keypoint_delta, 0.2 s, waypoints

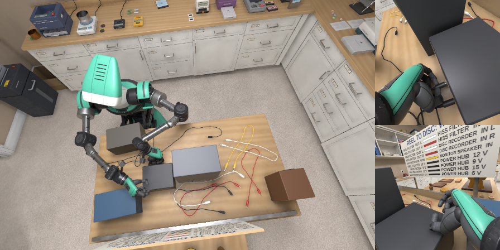R -266 992 83, 80 60 7, 33 -34 -88, 11, tips 22 29 104, 17 68 108, 6 43 74, -10 40 66, -21 40 59. L -261 1081 238, -22 91 -36, -95 -28 -15, 1, tips 17 -35 106, 19 -56 107, 6 -45 63, -10 -43 55, -22 -42 50. Base. Camera 1110, -5 90 43, 100 5 0

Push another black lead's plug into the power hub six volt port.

R505512501495505507503497487t494488502i500500500m500500500r500500500l500500500 L502503491505500498496497497t504476486i506523478m500500500r500500500l500500500 B500500500
